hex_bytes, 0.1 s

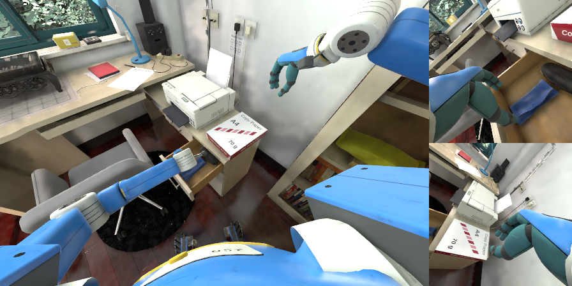R 204 253 424, -3 100 9, -30 -10 95, 25, tips 15 27 124, 21 66 125, 4 67 125. L -156 652 385, 7 100 7, 67 1 -75, 74, tips 15 -2 124, 22 -91 125, 4 -92 125. Base. Head -12 52. Camera 1289, 0 78 62, 100 0 0

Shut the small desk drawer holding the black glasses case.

800800800800800800BDD80080080080080080080080080072A8157D98018B481C39A800800800800800800800800800800800800800800
